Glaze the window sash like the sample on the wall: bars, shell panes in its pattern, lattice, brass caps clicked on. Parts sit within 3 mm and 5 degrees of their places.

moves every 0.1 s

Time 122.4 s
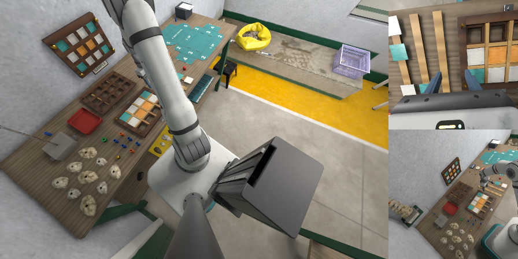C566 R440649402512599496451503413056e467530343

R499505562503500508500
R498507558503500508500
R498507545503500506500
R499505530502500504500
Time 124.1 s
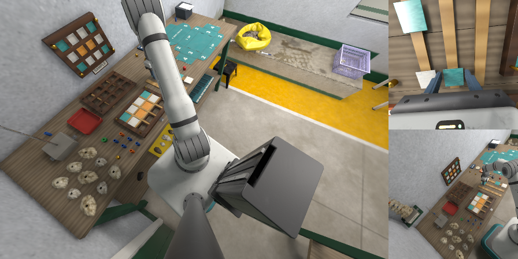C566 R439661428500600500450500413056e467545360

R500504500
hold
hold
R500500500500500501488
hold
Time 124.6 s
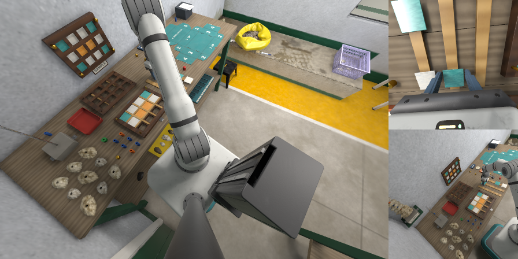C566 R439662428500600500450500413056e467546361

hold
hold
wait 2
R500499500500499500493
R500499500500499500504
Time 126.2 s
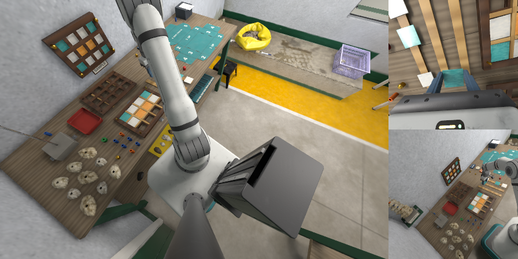C566 R438649417502600500436501424049e468536352

R493489430496531496500
R493490427496532496500
R493491426496533497500
R493493426496533497500
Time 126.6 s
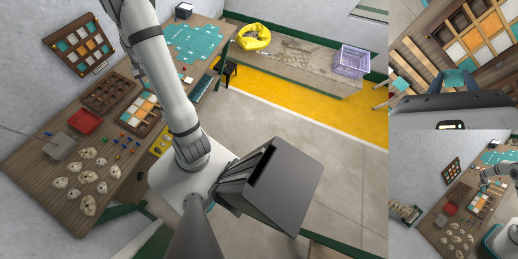C566 R435645388505600494409502459049e468525336

R493498426495533498500
R492502427494533498500
R492505427494533499500
R491507427495533499500
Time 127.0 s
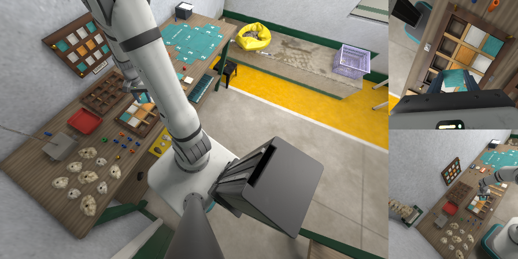C566 R432646359503599485400503502049e469518323

R491508426495533500500
R491509428495532500500
R492513440495528501500
R494516454496521501500
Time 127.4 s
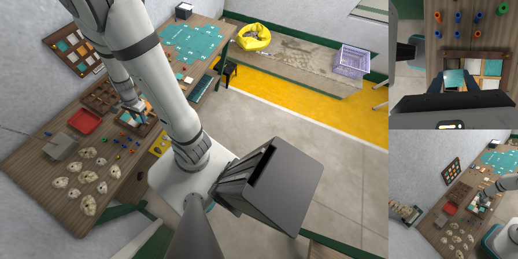C566 R428651333495598480409504542049e469515313

R496516474497512501500
R498514489
R500508498
R500503500500501500500
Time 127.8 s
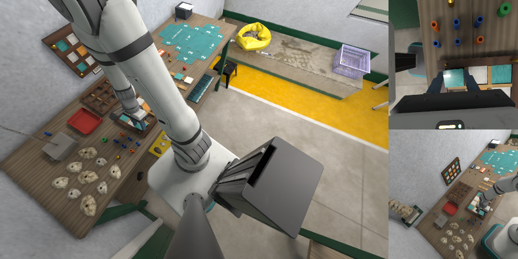C566 R428655328493597479412504548049e466516313

hold
hold
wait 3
R500502500
R499504501
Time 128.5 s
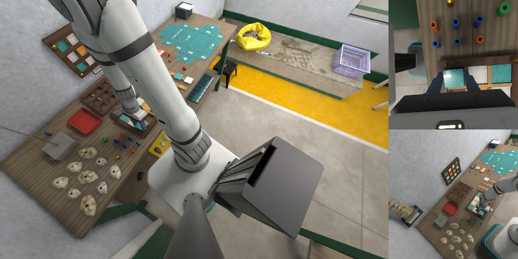C566 R428655328493598479413504549049e466516314

R498505501501500500500
R498505502
R499505502
R499504502
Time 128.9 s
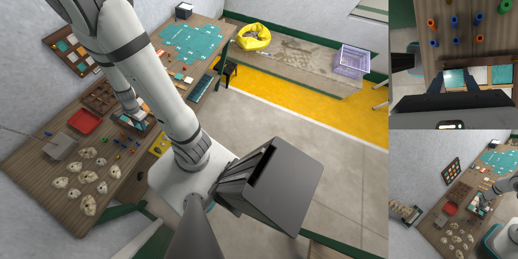C566 R427657329493598480413504549049e464517315

R499503502500501500500
R500501501500501500510
R500501501500500500507
R500500500
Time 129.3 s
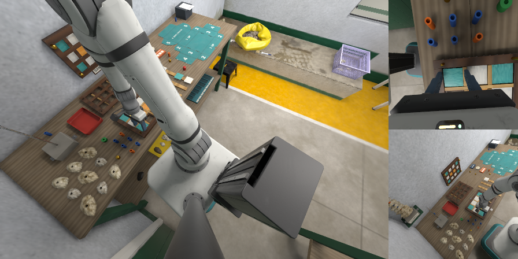C566 R427658329493598480413504549058e463518316

hold
hold
hold
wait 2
R501492502
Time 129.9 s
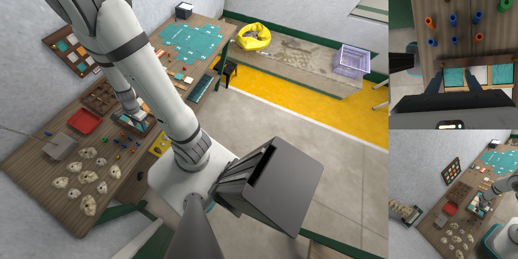C566 R427658329493598480413504549056e463518316

R502484506500498500500
R504477521501492500500
R507475538502485499500
R510478555503478499500
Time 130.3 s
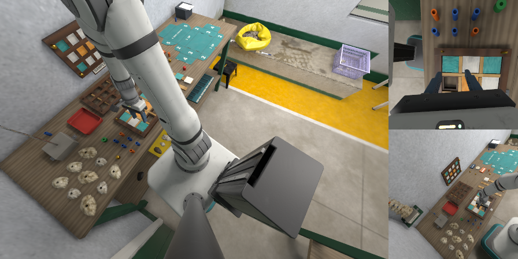C566 R429649340496598481407504536056e469515314

R512483565504474499500
R513490570504472500500
R513494571504472500500
R514498572504472501500
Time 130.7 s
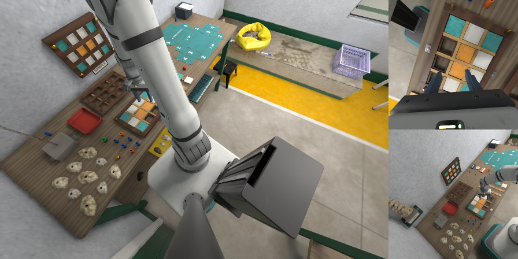C566 R434645367503599485400503500056e470518324

R513500572504471501500
R513501572504471501500
R512501572505471502500
R512501572505471503500
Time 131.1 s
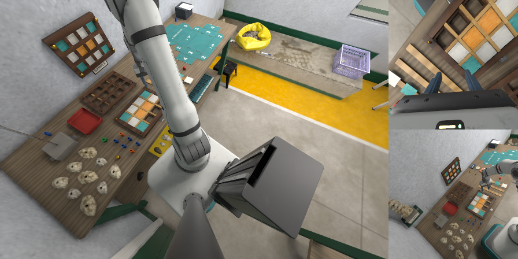C566 R440645396505600492408501461056e470524337

R512502572504471503500
R511506572503472502500
R511510572503472503500
R511514570503472503500
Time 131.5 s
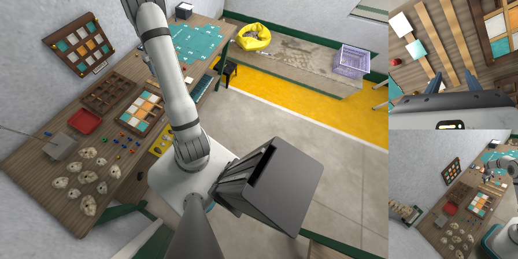C566 R445647424503600497429500429056e471535352

R510515565503474504500
R507513550503479503500
R504510534502486502500
R501505516501493501500
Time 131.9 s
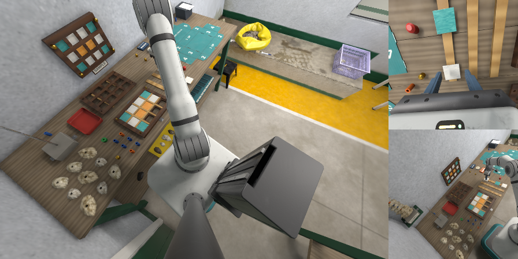C566 R448651442500600500450500414056e473547364

R500503506
hold
hold
hold
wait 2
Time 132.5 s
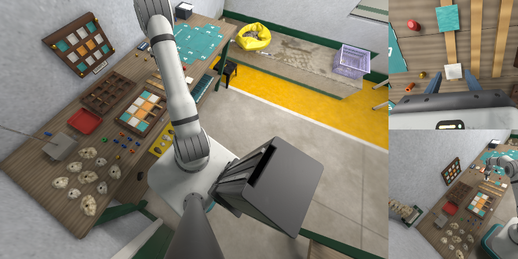C566 R448652443500600500450500413056e473549365

R500505500500499500500
R501512500500498500500
R501520500500497500500
R501523500501497500500
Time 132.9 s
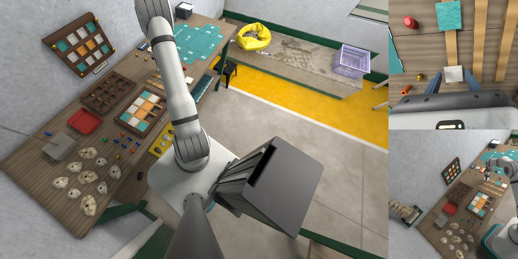C566 R448658443500600500453500412056e472550366

R500519500
R500511500
hold
hold
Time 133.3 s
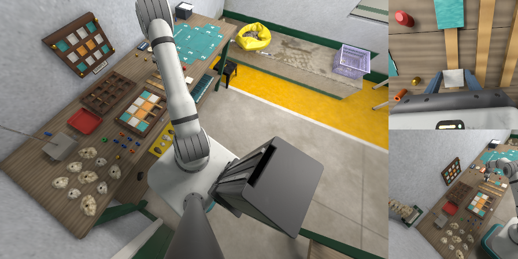C566 R448662443500600501454501411056e472553368

R500500500
R500500500500500500488
hold
hold
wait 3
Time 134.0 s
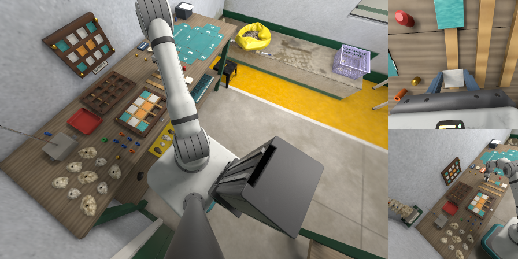C566 R448662443500600501454501411049e472553368

hold
hold
R500500500500500500493
R500500500500500500504
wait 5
R500491500
R500481498
R499470490
R498467477499500499500
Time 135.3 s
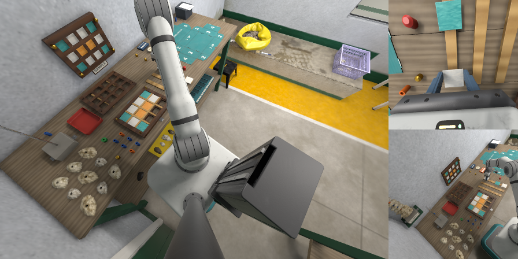C566 R448656441500600501454501411049e472549365

R497472458498500497500
R496482441498501496500
R495489431498501495500
R495491428498501495500
